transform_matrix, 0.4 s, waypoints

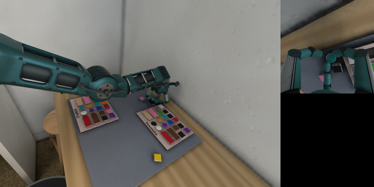R 724 115 15, 15 12 -98, -76 -62 -19, 30, tips 0 -22 137, 20 12 137, -21 12 137. Base. Camera 283 -324 476, 47 66 -58, 86 -50 12
matrix: 0.631 -0.762 0.147 0.724 -0.776 -0.619 0.121 0.115 -0.001 -0.190 -0.982 0.015; gripper: 0.030; thumb: 0.000 -0.022 0.137; index: 0.020 0.012 0.137; middle: -0.021 0.012 0.137
base: 0.000 0.000 0.000

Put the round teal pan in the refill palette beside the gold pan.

matrix: 0.630 -0.762 0.147 0.724 -0.777 -0.618 0.122 0.115 -0.002 -0.191 -0.982 0.018; gripper: 0.027; thumb: 0.000 -0.022 0.136; index: 0.018 0.011 0.135; middle: -0.019 0.011 0.135
